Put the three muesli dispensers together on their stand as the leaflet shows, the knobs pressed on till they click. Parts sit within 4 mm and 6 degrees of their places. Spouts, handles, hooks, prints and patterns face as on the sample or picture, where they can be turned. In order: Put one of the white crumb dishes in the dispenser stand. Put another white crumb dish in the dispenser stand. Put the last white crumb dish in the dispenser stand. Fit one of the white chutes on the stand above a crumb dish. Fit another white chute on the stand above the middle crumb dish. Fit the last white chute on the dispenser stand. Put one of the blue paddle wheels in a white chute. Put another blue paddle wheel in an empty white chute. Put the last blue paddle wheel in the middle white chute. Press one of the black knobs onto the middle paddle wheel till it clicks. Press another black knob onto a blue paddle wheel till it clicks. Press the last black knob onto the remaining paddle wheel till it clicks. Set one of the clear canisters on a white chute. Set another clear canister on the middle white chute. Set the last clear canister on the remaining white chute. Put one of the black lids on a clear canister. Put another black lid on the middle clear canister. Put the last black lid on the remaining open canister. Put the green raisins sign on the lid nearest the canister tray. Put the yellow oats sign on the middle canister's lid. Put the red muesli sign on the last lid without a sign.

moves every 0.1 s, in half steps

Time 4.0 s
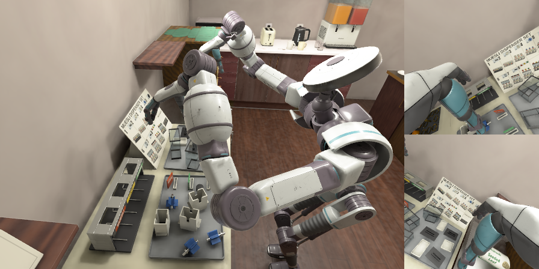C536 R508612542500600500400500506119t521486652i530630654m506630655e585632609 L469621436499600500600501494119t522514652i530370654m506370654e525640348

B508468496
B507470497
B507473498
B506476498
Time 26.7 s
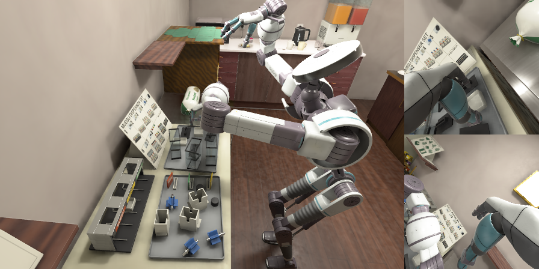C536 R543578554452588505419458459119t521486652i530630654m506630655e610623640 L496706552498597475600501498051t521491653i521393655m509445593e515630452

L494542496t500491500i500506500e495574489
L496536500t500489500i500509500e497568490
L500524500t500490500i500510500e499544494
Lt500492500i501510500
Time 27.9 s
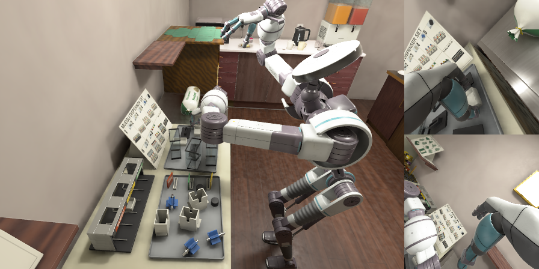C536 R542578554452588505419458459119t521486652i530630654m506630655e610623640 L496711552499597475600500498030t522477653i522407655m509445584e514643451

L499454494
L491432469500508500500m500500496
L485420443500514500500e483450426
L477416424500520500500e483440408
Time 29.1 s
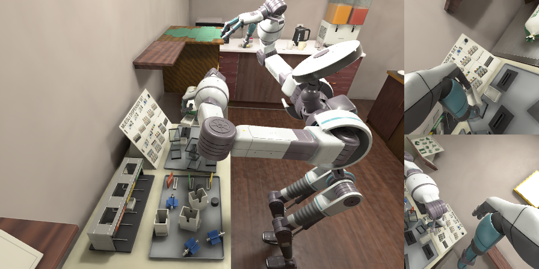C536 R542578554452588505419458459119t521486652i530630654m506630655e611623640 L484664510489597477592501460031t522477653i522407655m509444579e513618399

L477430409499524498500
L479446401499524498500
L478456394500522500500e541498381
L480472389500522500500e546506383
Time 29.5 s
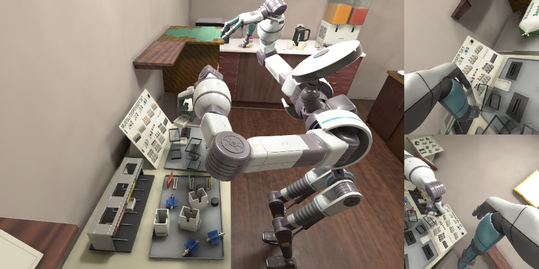C536 R542578554452588504419458459119t521486652i530630654m506630655e611623640 L480654492485597479584501446031t522477653i522407655m509444579e520616375

L481482386499522498500e553514382
L484492383499522498500e558524384
L484498383499522498500e564530387
L484500383500522500500e568530394
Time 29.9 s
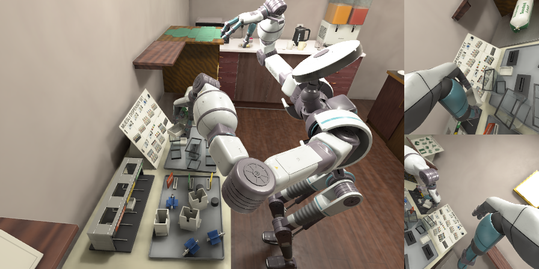C536 R542578554452588504419458459119t521486652i530630654m506630655e611623640 L477651468482597481575501433031t522477653i522407655m509444579e532620351

L485502385502522499500e573526401
L485502385501522497500
L485498385499522498500
L484500383500522500500
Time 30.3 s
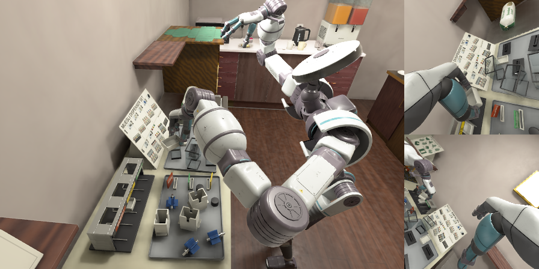C536 R542578554452588505419458459119t521486652i530630654m506630655e610623640 L473651441479597485561501421031t522477653i522407655m509444579e547626332

L484500383500522500500e572524435
L484500383500522500500e571514442
L485498385499522498500
L485500385499522498500
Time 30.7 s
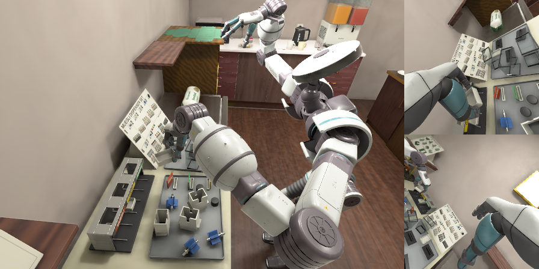C536 R542578554452588505419458459119t521486652i530630654m506630655e610623640 L470651417477597489548501412031t522477653i522407655m509444579e562630319

L484504383500522500500
L480512385500522500500
L474524390500524500500e535510480
Re504496500 L467546403499526498500
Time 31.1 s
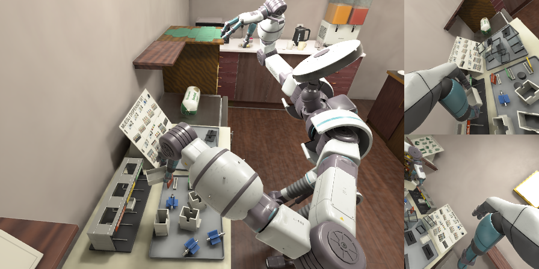C536 R542578554452588505419458459119t521486652i530630654m506630655e611623640 L466654394475597493532502405031t522477653i522407655m509444579e572634313

L460564417498526501500
L455588437497524499500e491528504
Re497502499 L449590452498524501500e483520511
L450602463500522500500e474526515
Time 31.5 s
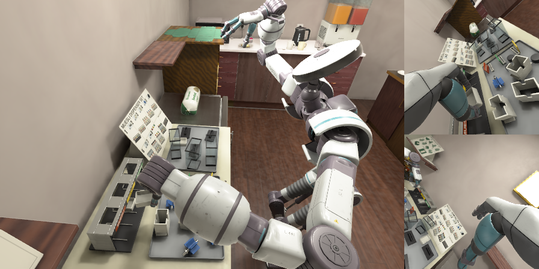C536 R542578554452588505419458459119t521486652i530630654m506630655e611623640 L456672381474597498515501401031t522477653i522407655m509444579e572639313

L451604464498522501500e463530521
L452598466498522501500
L453600468498522501500
L450594471498518501500
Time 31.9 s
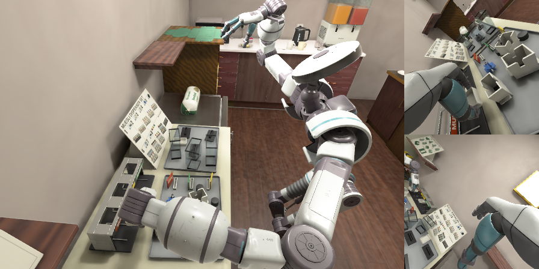C536 R542578554452588505419458459119t521486652i530630654m506630655e610623640 L446693374474597502499501400031t522477653i522407655m509444579e564646318

L448588477498516501500
L452566488498510501500e452518538
L461542497e462510530
L478516500
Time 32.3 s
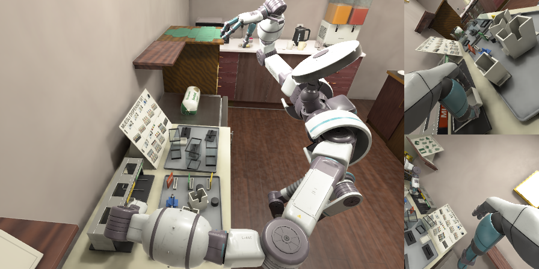C536 R542578554452588505419458459119t521486652i530630654m506630655e611623640 L438705372474597503493501400031t522477653i522407655m509444579e554651326

L494506501
hold
hold
hold
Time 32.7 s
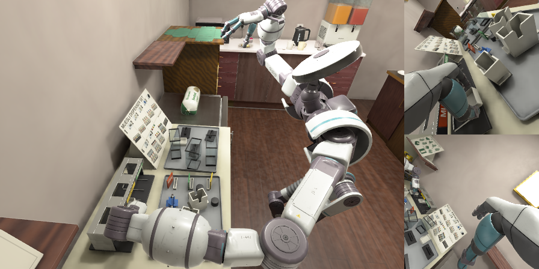C536 R542578554452588505419458459119t521486652i530630654m506630655e611623640 L437706372474597502493501400031t522477653i522407655m509444579e554652326

hold
hold
hold
hold
L493508499501500506500t501488498i501512498
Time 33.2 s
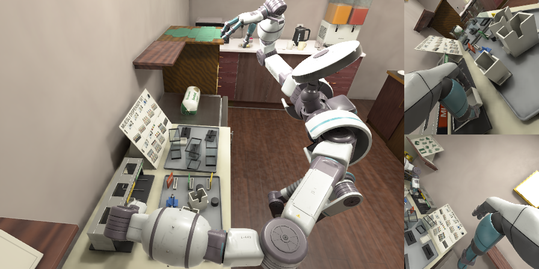C536 R542578554452588505419458459119t521486652i530630654m506630655e611623640 L437706372474597502493500400031t522477653i522407655m509444579e554652326

L484516499502500513500t499500500i500501500
L479522499503502519500t500499500i500501500
L478520500504502525500t500499500i500501500
L478514500504500530500
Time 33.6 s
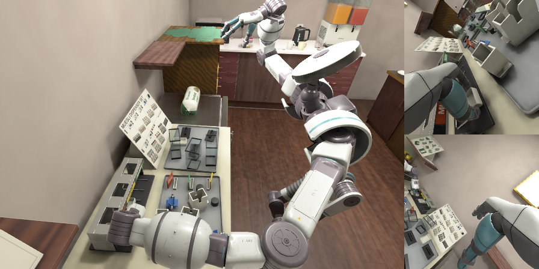C536 R542578554452588505419458459119t521486652i530630654m506630655e611623640 L432709372462593504492501400034t521479653i521405655m509444579e556655325

L480506501502500530500t500497500i500503500m500502514
L481504503502500530500t500496500i501504500m500502511
L481506503502500530500m500501507
L479506502503500528500m500499498e519510488
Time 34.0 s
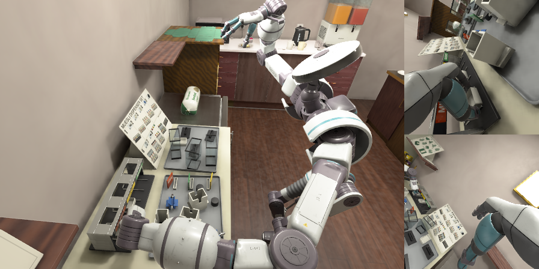C536 R542578554452588505419458459119t521486652i530630654m506630655e611623640 L427710372444583505492500400032t521478653i522405655m509446589e561658322

L479506502502500521500
L479504502502500513500
L479502504
L485502501
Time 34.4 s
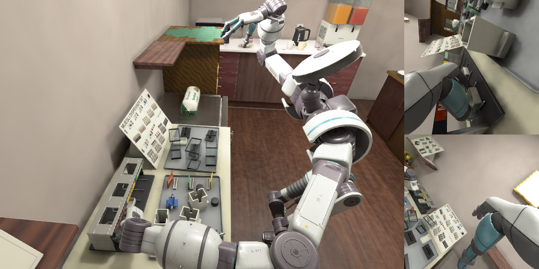C536 R542578554452588505419458459119t521486652i530630654m506630655e611623640 L423710372436576506492501400033t521478653i522405655m509446586e561660322

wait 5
Lt500498500i500502500
Lt501500500i500500501
Lt500501500i500499500
hold
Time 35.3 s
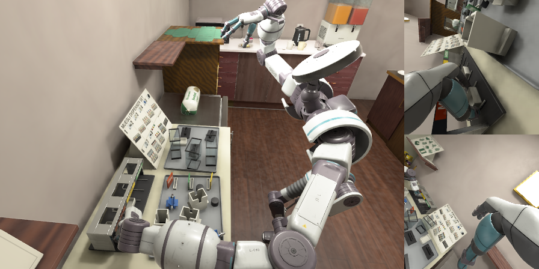C536 R542578554452588505419458459119t521486652i530630654m506630655e611623640 L422711372436576506492501400034t521479653i522404655m509446586e560660323

Lt500501500i500499499
Lt500502500i500498500
Lt500506500i500495500
Lm500500503
Lm500500505
Lm500500505
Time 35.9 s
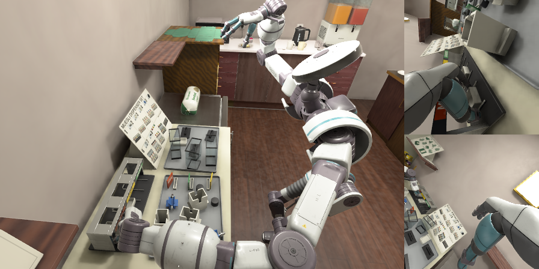C536 R542578554452588505419458459119t521486652i530630654m506630655e611623640 L422711372436576506492501400042t521485653i522399655m509446589e560660323

L509492500
L525480496m500500502
L544460494498500496500
L559440493497500490500
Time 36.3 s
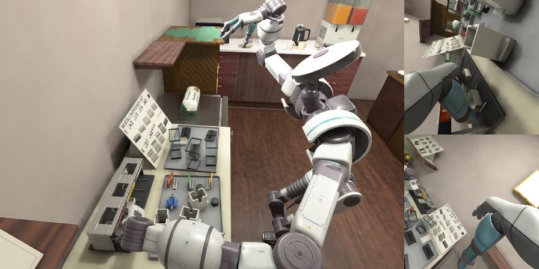C536 R542578554452588505419458459119t521486652i530630654m506630655e611623640 L427707372436577505492500400043t521485653i522399655m509446592e564658319

L565424501498500483500t500499500
L565418514499500476500e516452483
L555422537499500476500
L542432566499500480500
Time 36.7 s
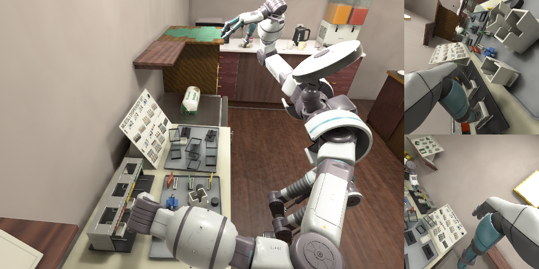C536 R543578554452588505419458459119t521486652i530630654m506630655e611623640 L440691375447585504493500400042t521485653i522399655m509446593e569649315

L532444587500498487500
L525446595500498491500
L523448598501500493500e471480517
L521450599501500493500e466480522
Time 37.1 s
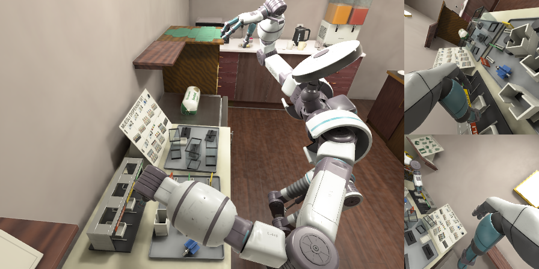C536 R542578554452588505419458459119t521486652i530630654m506630655e611623640 L446680394453588503494500400042t521485653i522399655m509446593e565645318

L523454598501498493500e468478521
L524460602501498493500
L525470604
L523474607502500495500
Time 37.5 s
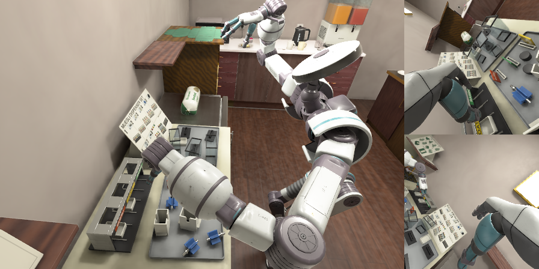C536 R542578554452588505419458459119t521486652i530630654m506630655e611623640 L451671415457590503495501400042t521485653i522399655m509446593e557642323

L524484606501498493500e457488535
L525490608e456486538
L526496610500500496500e455488540
L526500610502500495500e454492543
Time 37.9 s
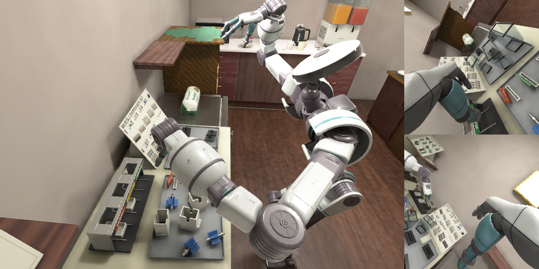C536 R542578554452588505419458459119t521486652i530630654m506630655e611623640 L456669437461592502496501400042t521485653i522399655m509446593e548639330

L525500608502498495500e451492549
L524500606500498496500e452490551
L525500608500498496500e450492556
L526500610500498496500e449490564
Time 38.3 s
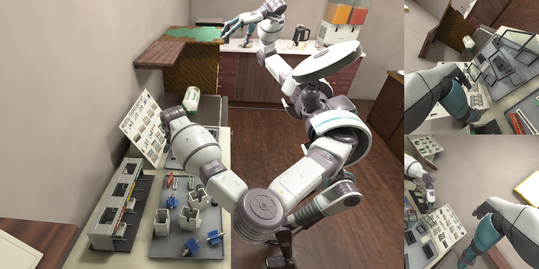C536 R542578554452588505419458459119t521486652i530630654m506630655e610623640 L460669457464593502497501400042t521485653i522399655m509446593e537637341

L526500610500498496500e449490568
L525498608502498495500e451488572
L525502608502498495500e454490573
L525500608502498495500e455488576
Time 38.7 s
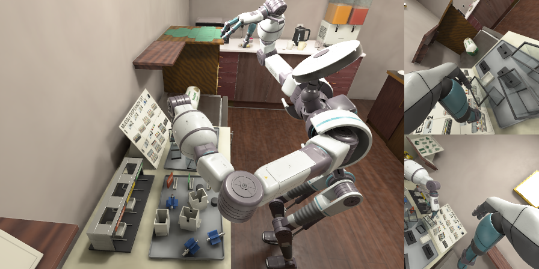C536 R542578554452588505419458459119t521486652i530630654m506630655e611623640 L466669483468595501500501400042t521485653i522399655m509446593e527635356

L525502608500500496500e457488580
L525500608500500496500e459490583
L526500610500498496500e463490586
L525502608500498496500e467490586
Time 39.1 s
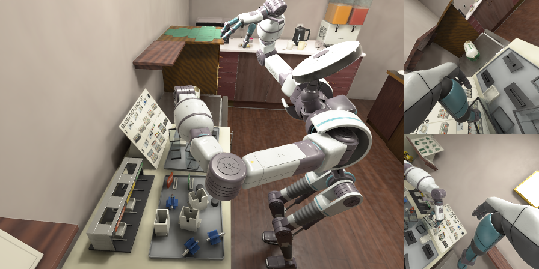C536 R542578554452588505419458459119t521486652i530630654m506630655e610623640 L472670505472596500501500400042t521485653i522399655m509446593e518633373

L522520588501498497500e476500568
L514558551e487526536
L505586518502500499500e496544509
L498590501e500548496
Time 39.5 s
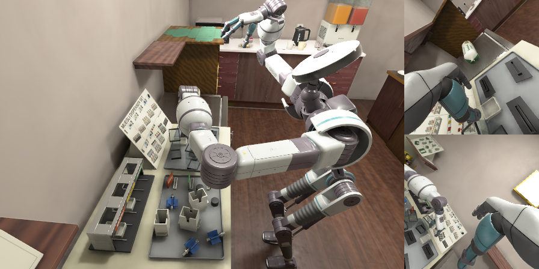C536 R543578555452588505419458459119t521486652i530630654m506630655e611623640 L475679518474597500502500400042t521485653i522399655m509446593e515636383

L498592496e503548492
L502592499e504550494
L501580502e503540496
L502566499
